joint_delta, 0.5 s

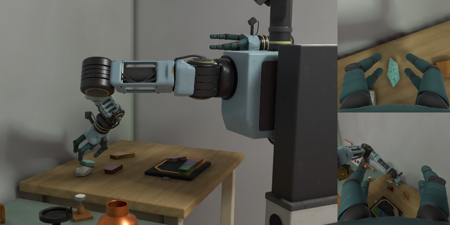R joints 33 -10 -11 143 62 -95 74, 334 33 427, 22 97 -7, 95 -20 23, 112, tips 19 -66 131, 19 66 131, -19 66 131, -19 -66 131. L joints 97 69 -123 100 -138 46 -11, 575 424 47, 61 23 -76, 36 -93 0, 50, tips 19 33 131, 19 -33 131, -19 -33 131, -19 33 131. Torso joints 712. Base. Camera -1039 833 464, 90 -41 -16, -41 -91 1

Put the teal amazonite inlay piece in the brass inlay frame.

R500500499500499500500500 L458496517478475470507501t500500500i500500500m500500500r500500500 B500500500
